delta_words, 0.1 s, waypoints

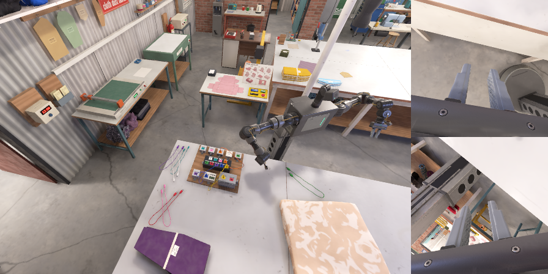R 535 1388 965, 43 68 60, -71 66 -23, 26. L 1506 1226 1076, -14 85 -51, -97 0 25, 27. Base. Camera 2391, -1 75 66, 100 1 0

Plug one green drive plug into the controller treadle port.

R right 58 down 6 near 20 tipaway 5 ccw 8 tipleft 8 L near 1 tipaway 0 B500500500
